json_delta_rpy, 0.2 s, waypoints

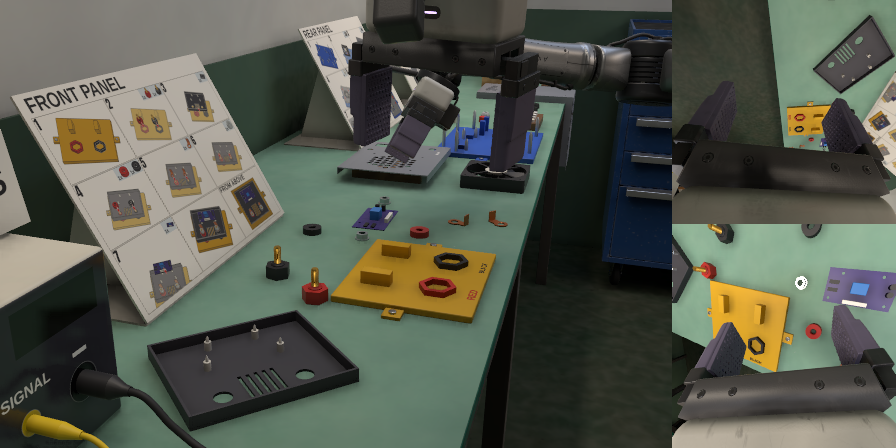R 555 -459 141, 47 32 -82, 7 -94 -32, 94. L 547 114 294, 1 -5 -100, 87 -49 3, 94. Camera 585 619 410, 6 -94 -34, -100 -7 0

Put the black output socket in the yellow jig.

{"right": {"position": {"x": 46.3, "y": 52.1, "z": -11.3}, "rotation": {"roll": -4.5, "pitch": -5.0, "yaw": 8.2}}, "left": {"position": {"x": 0.0, "y": -0.3, "z": 0.7}, "rotation": {"roll": -0.1, "pitch": 0.0, "yaw": 0.1}}}
